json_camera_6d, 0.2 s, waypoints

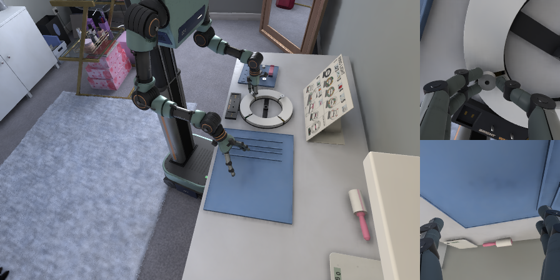R 133 92 1189, 56 70 45, 46 -71 54, 126, tips 0 -75 146, 12 74 147, -12 74 147. L 264 -289 1602, 8 59 80, 22 77 -60, 17, tips 0 16 145, 12 -18 147, -12 -18 146. Base. Camera 1121, -8 -63 -77
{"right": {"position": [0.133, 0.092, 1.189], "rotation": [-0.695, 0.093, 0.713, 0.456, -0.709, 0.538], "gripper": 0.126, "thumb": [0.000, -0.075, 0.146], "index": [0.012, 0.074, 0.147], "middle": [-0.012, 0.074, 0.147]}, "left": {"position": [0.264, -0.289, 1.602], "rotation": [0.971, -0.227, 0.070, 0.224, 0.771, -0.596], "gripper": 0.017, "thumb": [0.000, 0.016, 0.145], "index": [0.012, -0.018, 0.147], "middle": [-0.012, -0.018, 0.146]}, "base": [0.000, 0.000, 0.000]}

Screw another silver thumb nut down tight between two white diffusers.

{"right": {"position": [0.133, 0.092, 1.189], "rotation": [-0.696, 0.093, 0.712, 0.456, -0.709, 0.538], "gripper": 0.126, "thumb": [0.000, -0.075, 0.146], "index": [0.012, 0.074, 0.147], "middle": [-0.012, 0.074, 0.147]}, "left": {"position": [0.262, -0.288, 1.602], "rotation": [0.962, 0.143, -0.232, -0.253, 0.789, -0.560], "gripper": 0.002, "thumb": [0.000, 0.008, 0.142], "index": [0.012, -0.010, 0.145], "middle": [-0.012, -0.011, 0.143]}, "base": [0.000, 0.000, 0.000]}
